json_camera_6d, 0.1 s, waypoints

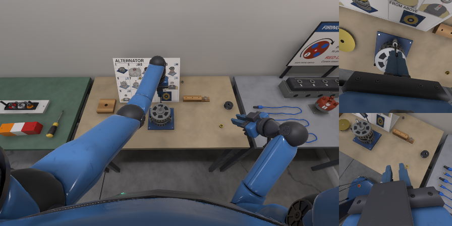R 296 28 671, -33 -15 93, 79 -59 18, 20. L -55 -113 915, 0 53 84, 100 -7 4, 4. Base. Camera 888, 0 -54 -84
{"right": {"position": [0.296, 0.028, 0.671], "rotation": [-0.520, -0.793, -0.318, 0.786, -0.590, 0.183], "gripper": 0.020}, "left": {"position": [-0.055, -0.113, 0.915], "rotation": [-0.079, -0.842, 0.533, 0.997, -0.068, 0.040], "gripper": 0.004}, "base": [0.000, 0.000, 0.000]}

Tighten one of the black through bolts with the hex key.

{"right": {"position": [0.295, 0.028, 0.671], "rotation": [-0.522, -0.792, -0.318, 0.787, -0.591, 0.180], "gripper": 0.020}, "left": {"position": [-0.055, -0.113, 0.915], "rotation": [-0.784, -0.524, 0.332, 0.620, -0.664, 0.417], "gripper": 0.000}, "base": [0.000, 0.000, 0.000]}
